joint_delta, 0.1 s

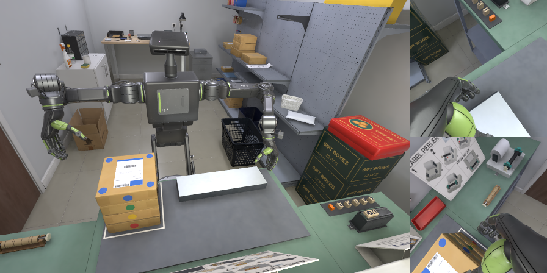R joints 103 83 -72 106 -87 94 -66, 442 -388 1153, 34 65 -68, 28 -76 -59, 80, tips 15 -1 124, 21 94 125, 4 95 125, -13 95 121, -27 96 107. L joints 93 87 -102 112 -105 70 -61, 422 413 922, 23 -53 -82, -14 -85 51, 80, tips 15 0 124, 21 -95 126, 4 -94 125, -13 -95 122, -28 -96 107. Torso joints 418. Base. Camera 1087 -100 1612, -79 23 -57, 24 97 6

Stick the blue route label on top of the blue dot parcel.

R500500500500500500500499t500500500i500500500m500500500r500500500l500500500 L466492482490476454513499t500500501i500500500m500500500r500501500l500500500 B500500500
